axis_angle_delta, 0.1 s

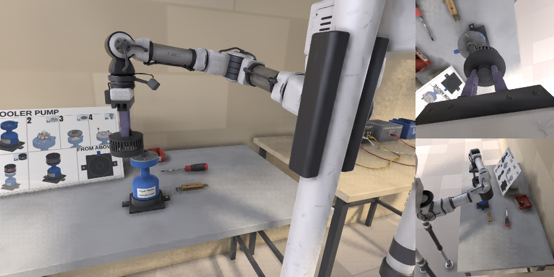R 567 393 257, 0 1 -100, -99 16 0, 30. Base. Camera -93 407 441, 88 -36 -31, -36 -93 4

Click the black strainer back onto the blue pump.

position: 1.7 -4.0 -0.3; rotation: -0.90 0.43 -0.02 0.4; gripper: 0.0
base: 0.0 0.0 0.0
